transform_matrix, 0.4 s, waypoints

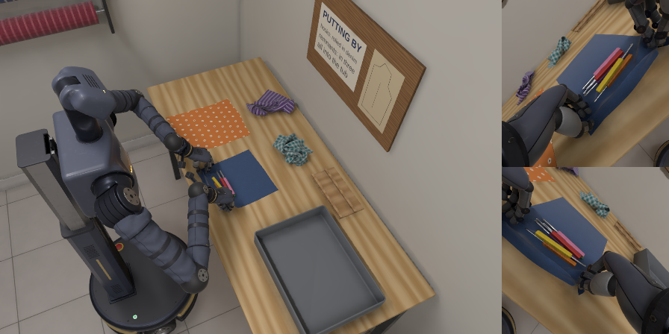R 419 -95 30, -2 -1 -100, 98 22 -2, 0, tips 17 42 126, 22 52 126, 7 49 126, -12 47 122, -28 49 110. L 406 109 16, -1 0 -100, -98 18 1, 11, tips 15 -32 125, 21 -58 126, 4 -58 126, -13 -59 122, -28 -62 109. Base. Camera 181 -938 1414, 24 56 -79, 92 -38 1
right matrix: -0.221 0.975 -0.019 0.419 0.975 0.221 -0.006 -0.095 -0.002 -0.020 -1.000 0.030; gripper: 0.000; thumb: 0.017 0.042 0.126; index: 0.022 0.052 0.126; middle: 0.007 0.049 0.126; ring: -0.012 0.047 0.122; little: -0.028 0.049 0.110
left matrix: -0.177 -0.984 -0.009 0.406 -0.984 0.177 -0.001 0.109 0.002 0.009 -1.000 0.016; gripper: 0.011; thumb: 0.015 -0.032 0.125; index: 0.021 -0.058 0.126; middle: 0.004 -0.058 0.126; ring: -0.013 -0.059 0.122; little: -0.028 -0.062 0.109
base: 0.000 0.000 0.000

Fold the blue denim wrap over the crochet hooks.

right matrix: -0.221 0.975 -0.020 0.419 0.975 0.221 -0.006 -0.095 -0.002 -0.020 -1.000 0.030; thumb: 0.020 0.082 0.105; index: 0.019 0.029 0.115; middle: 0.005 0.038 0.120
left matrix: -0.175 -0.984 -0.018 0.409 -0.985 0.175 0.006 0.110 -0.003 0.019 -1.000 0.011; gripper: 0.000; thumb: 0.015 -0.041 0.125; index: 0.021 -0.047 0.125; middle: 0.004 -0.049 0.125; ring: -0.013 -0.049 0.122; little: -0.027 -0.054 0.109
